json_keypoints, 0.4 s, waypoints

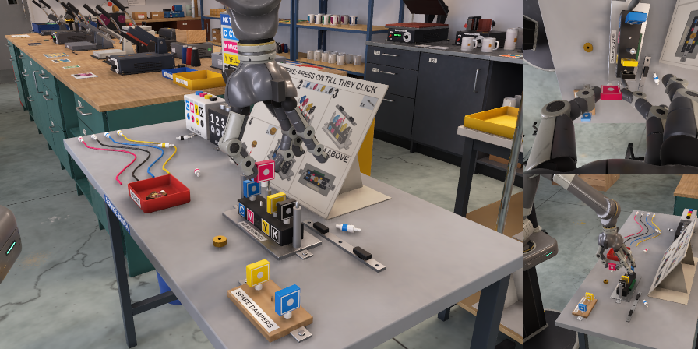R 565 175 1053, 5 2 -100, 91 41 5, 28, tips 0 -27 175, 30 94 176, 0 25 177, -30 103 173. Camera 463 -561 1332, 12 92 -37, 99 -14 -2
{"arm": {"points": [559.7, 173.4, 1172.4, 543.4, 165.5, 1051.3, 587.4, 185.2, 1053.8], "thumb": [0.0, -26.8, 174.6], "index": [30.3, 94.5, 176.2], "middle": [0.0, 24.7, 177.0], "ring": [-30.3, 103.2, 173.3]}}

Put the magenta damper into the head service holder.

{"arm": {"points": [566.8, 263.9, 1166.3, 556.9, 259.3, 1045.6, 587.7, 273.1, 1047.2], "thumb": [0.0, 11.4, 156.0], "index": [30.3, 94.4, 176.3], "middle": [0.0, -30.5, 143.0], "ring": [-30.3, 108.1, 169.8]}}
